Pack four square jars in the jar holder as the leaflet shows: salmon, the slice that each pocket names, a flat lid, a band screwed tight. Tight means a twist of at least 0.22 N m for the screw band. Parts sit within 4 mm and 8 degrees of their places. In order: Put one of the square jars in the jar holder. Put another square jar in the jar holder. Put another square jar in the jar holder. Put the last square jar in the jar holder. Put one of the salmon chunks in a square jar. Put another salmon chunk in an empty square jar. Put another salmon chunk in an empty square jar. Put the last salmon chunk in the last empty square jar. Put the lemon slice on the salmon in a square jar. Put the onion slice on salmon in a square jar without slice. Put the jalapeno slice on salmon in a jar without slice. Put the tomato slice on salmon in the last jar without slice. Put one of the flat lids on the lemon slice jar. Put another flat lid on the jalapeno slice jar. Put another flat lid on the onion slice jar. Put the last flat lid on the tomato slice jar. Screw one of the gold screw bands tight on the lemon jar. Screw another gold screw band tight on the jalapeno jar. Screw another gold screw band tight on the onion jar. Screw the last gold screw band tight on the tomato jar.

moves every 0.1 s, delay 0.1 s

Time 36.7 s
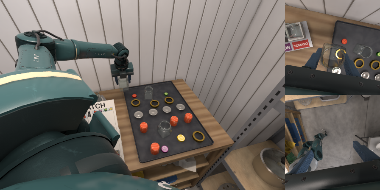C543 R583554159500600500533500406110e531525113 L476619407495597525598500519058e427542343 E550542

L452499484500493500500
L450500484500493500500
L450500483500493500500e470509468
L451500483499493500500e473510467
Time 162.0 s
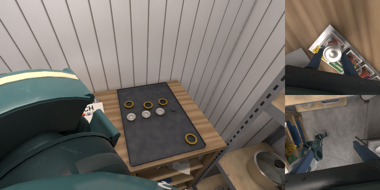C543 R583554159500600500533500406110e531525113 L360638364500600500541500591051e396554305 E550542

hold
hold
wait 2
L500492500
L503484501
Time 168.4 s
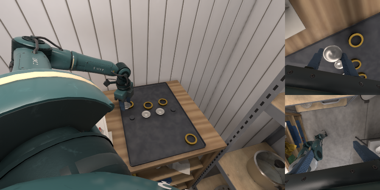C543 R583554159500600500533500406110e531525113 L478634377500600500541500591051e422544340 E550542

L451493509e476498479
Re501501500 L451497508e479500479
L450499508e482499480
L450501506e485498482
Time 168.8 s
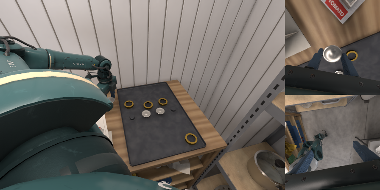C543 R583553159500600500533500406110e531524113 L459629381500600500542500591051e411542330 E550542

L449501504
L450500502
L449500500
L449500498
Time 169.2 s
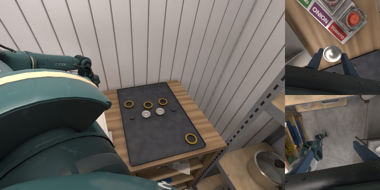C543 R583554159500600500533500406110e531525113 L434629383500600500542500591051e405541322 E550542

L449500496e489501484
L450500494e490503483
L450501492e491503487
L451501491e493502489
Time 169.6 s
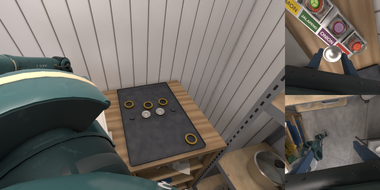C543 R583554159500600500533500406110e531525113 L411629382500600500542500591051e400542315 E550542

L450501491e496505491
L452504492500500500500
L457507492
L470509494
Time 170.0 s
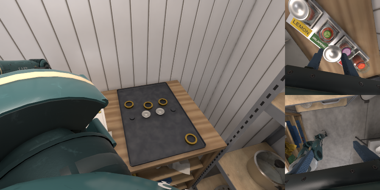C543 R583554159500600500533500406110e531525113 L389630379500600500542500591051e398543311 E550542

L483509497
L493506500
L498502500
hold
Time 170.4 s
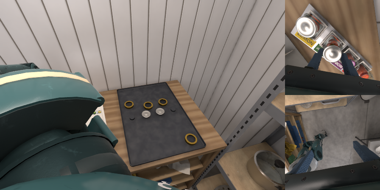C543 R583554159500600500533500406110e531525113 L380634377500600500542500591051e399546312 E550542

hold
L500505500
L501510500
L501510500
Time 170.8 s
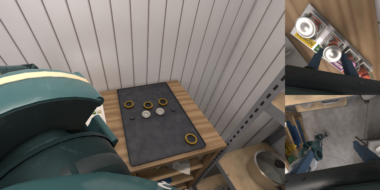C543 R583554159500600500533500406110e531525113 L380635377500600500542500591051e399547312 E550542

L500508500
L500505500
L501502500500500500510
hold
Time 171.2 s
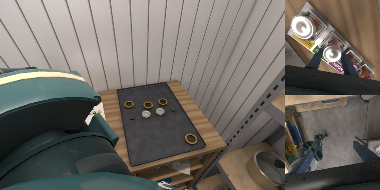C543 R583554159500600500533500406110e531525113 L380638377500600500542500591051e399548313 E550542

hold
hold
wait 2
L500492500
L503484500
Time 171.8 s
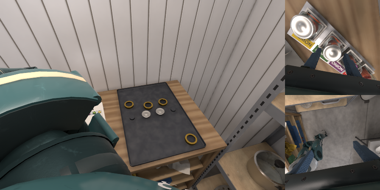C543 R583554159500600500533500406110e531525113 L380639377500600500542500591061e399548313 E550542

L516479500500502500500e494489491
L531479501500504500507e494486490
L542486502500505500500e496489495
L548496502500506500500
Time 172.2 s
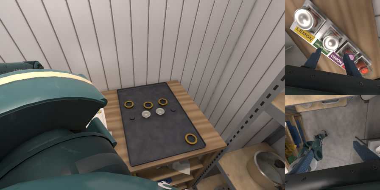C543 R583554159500600500533500406110e531525113 L385631377500600500544500590061e397543310 E550542

L552500502500506499500
L552500502500506499500
L551500502500506500500
L551500502500506500500e507500514
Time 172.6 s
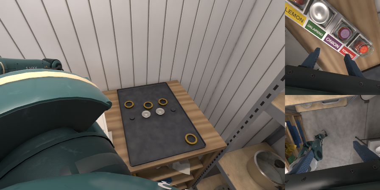C543 R583554159500600500533500406110e531525113 L410629378500600500552500585068e398539311 E550542

L552500502499506500500e508504515
L552500503500506500500
L551501502500506500500
L551500502500506499500
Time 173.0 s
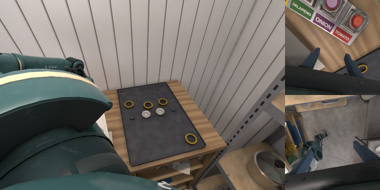C543 R583554159500600500533500406110e531525113 L430629378499600500559500581068e402540318 E550542

L552500502500506499500
L551500502500506500500
L551500502500506500500
L552500502500506500500
